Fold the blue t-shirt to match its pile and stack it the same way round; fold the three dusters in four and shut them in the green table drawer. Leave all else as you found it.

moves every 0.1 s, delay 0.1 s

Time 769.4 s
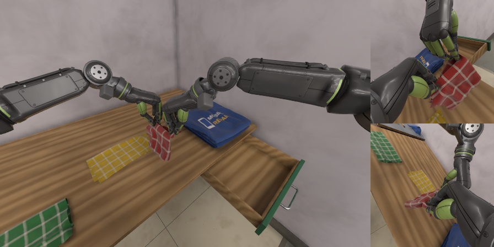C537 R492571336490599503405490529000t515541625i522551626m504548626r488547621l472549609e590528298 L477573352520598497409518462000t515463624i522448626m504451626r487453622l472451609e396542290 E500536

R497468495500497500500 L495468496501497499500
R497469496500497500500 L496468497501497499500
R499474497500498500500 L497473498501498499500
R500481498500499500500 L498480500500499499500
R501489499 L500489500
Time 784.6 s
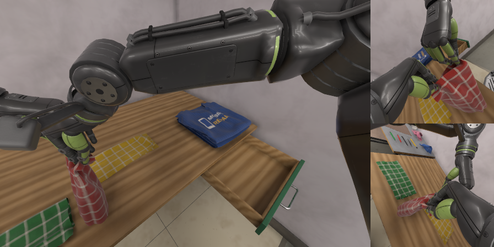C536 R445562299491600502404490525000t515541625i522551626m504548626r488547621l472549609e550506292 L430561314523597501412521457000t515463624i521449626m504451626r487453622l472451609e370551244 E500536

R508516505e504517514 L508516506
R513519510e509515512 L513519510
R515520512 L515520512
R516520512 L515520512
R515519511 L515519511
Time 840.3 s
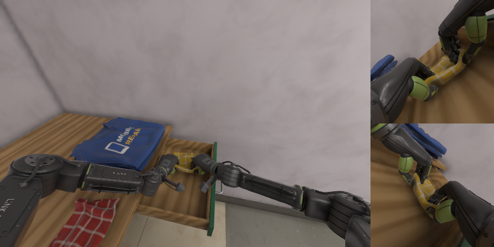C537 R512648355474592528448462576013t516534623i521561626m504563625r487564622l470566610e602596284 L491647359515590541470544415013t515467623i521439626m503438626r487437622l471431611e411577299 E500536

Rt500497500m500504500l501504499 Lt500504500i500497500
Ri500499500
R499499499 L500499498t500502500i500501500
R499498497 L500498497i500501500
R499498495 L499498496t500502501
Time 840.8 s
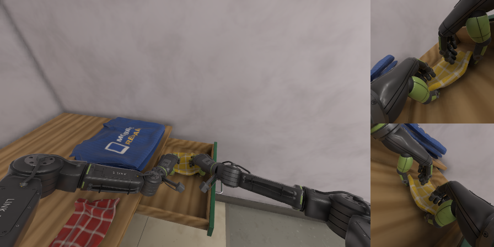C537 R512648355474592528448462576033t515523624i521570625m504571625r488570621l472573609e602596284 L491647359515590541470544415032t515476624i521429625m504429625r488430622l473427610e411577299 E500536

R499498495 L499498496
R498497494 L499497495
R499497494 L499497494
R499496494 L499496494t500499500
R499496494 L499496494
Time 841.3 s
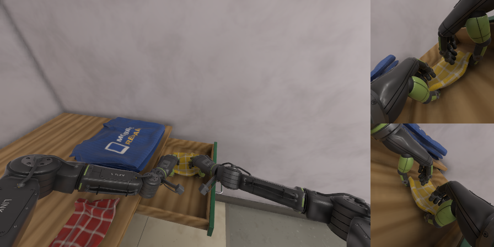C537 R512647352474592528448462577032t515523624i521570625m504571625r488570621l472573609e603597283 L491646356515590541470544415033t515478625i521430625m504429625r488430622l473427610e410577299 E500536

R499494493 L498494493
R499492492 L498492493
R499488492e504492502 L498488493e495490501
R499484492 L498484492
R499479492 L497479493
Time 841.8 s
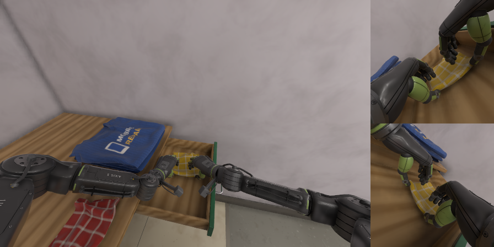C537 R511644349474592528448462576032t515523624i521570625m504571625r488570621l472573609e605596282 L490643353515590541470544415033t515477625i521430625m504429625r488430622l473427610e408575298 E500536

R499475492 L497475493
R500470492 L498469493e493481499
R500465492 L498464493e493476499
R499461492 L498461493e493474498
R499459493 L498459493e491475496
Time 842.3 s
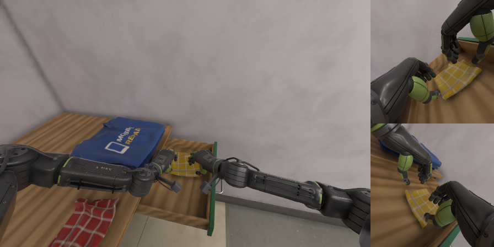C537 R511629345474592528448462576032t515523624i521570625m504571625r488570621l472573609e608589283 L489628350515590541470544415033t515477625i521430625m504429625r488430622l473427610e403565297 E500536

R500461493e502487504 L498461494e492475495
R500465494e503480506 L498465495e494477496
R500474496 L499473497e497482497
R500481497 L499481497
R499489497 L500489497
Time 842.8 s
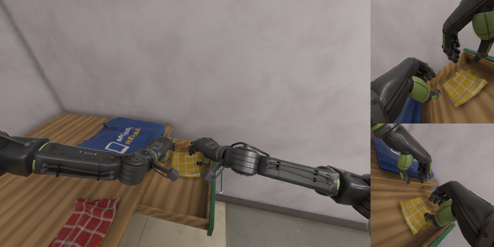C537 R511611342474592528448462576032t515523624i521570625m504571625r488570621l472573609e610579286 L487610347515590541470544415033t515477625i521430625m504429625r488430622l473427610e400553295 E500536

hold
hold
hold
hold
R508496499499500499500t500494500i500507500m500507500r500507500l500506500 L504496497499499500500t500505500i500494500m500495500r500494500l500494500
R517492499497501499500t500490500i500510500m500510500r500510500l500510500 L509492495497497499500t500513500i500487500m500487500r500488500l500487500
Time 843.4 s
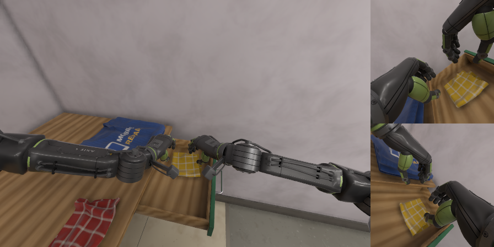C537 R511608342474592528448462576032t515523624i521570625m504571625r488570621l472573609e610578287 L487607346515590541470544415033t515477625i521430625m504429625r488430622l473427610e399552295 E500536

R527488499496501499500 L515488492495496499500r500488500
R533485498496501498500 L519486489493495500500
R536484498495501498500 L521485488492494500500e525483513
R537484498495502498500 L520485488492493499500e526484512
R537484499495502498500 L519485488492493499500e525485510
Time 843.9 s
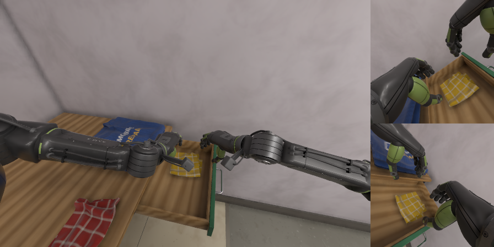C537 R525603341478595522448469580052t515513624i521580625m504580625r488580621l472583609e619569279 L495602342512594533477535409058t515490625i521417625m504417626r488417622l473415610e408546300 E500536

R536484499495501497500 L519485488492494499500e525485508
R536484499494501497500 L519485488493494500500e525487508
R535484498495502498500 L519485489493494500500e524489507
R528487498496502498500 L515488491494495499500e519492505
R520492499497501498500 L510492493495497499500
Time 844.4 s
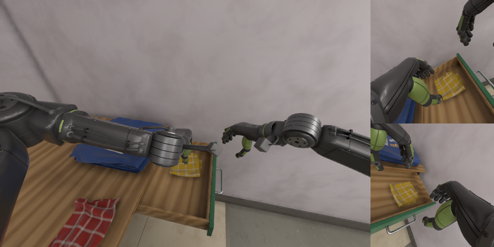C537 R546595341482597514450479584052t515513624i521580625m504580625r488580621l472583609e627561268 L506595336510597521489522403058t515490625i521417625m504416626r488416622l473414610e421539304 E500536

R509494500498500499500 L504494496
hold
L499499499
hold
hold
